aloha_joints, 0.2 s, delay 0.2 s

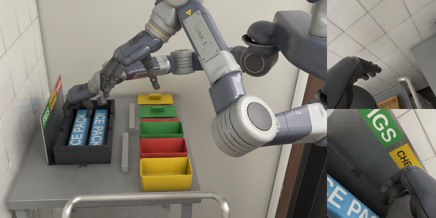R joints 42 75 -77 68 32 -65 33, 686 -352 101, 10 -31 -94, 98 -13 15, 36, tips 15 12 124, 15 82 125, 6 44 74, -10 41 64, -21 39 57. L joints 14 107 -53 75 63 -110 52, 535 49 389, 0 0 -100, -100 0 0, 96, tips 15 12 123, 21 -106 124, 4 -106 125, -13 -107 122, -28 -104 102. Torso joints 575. Base. Camera 623 802 754, -19 -85 -49, -98 20 2
[0.239, 1.872, -0.933, 1.309, 1.100, -1.923, 0.901, 1.00, 0.015, 0.012, 0.123, 0.021, -0.106, 0.124, 0.004, -0.106, 0.125, -0.013, -0.107, 0.122, -0.028, -0.104, 0.102, 0.738, 1.302, -1.351, 1.181, 0.564, -1.128, 0.574, 0.38, 0.015, 0.012, 0.124, 0.015, 0.082, 0.125, 0.006, 0.044, 0.074, -0.010, 0.041, 0.064, -0.021, 0.039, 0.057, 0.575, 0.000, 0.000, 0.000]

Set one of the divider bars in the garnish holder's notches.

[0.239, 1.872, -0.933, 1.309, 1.101, -1.924, 0.901, 1.00, 0.015, 0.012, 0.123, 0.021, -0.106, 0.124, 0.004, -0.106, 0.125, -0.013, -0.107, 0.122, -0.028, -0.104, 0.102, 0.743, 1.303, -1.347, 1.198, 0.571, -1.144, 0.574, 0.29, 0.015, 0.019, 0.124, 0.015, 0.073, 0.125, 0.006, 0.044, 0.074, -0.010, 0.041, 0.065, -0.021, 0.039, 0.060, 0.575, 0.000, 0.000, 0.000]
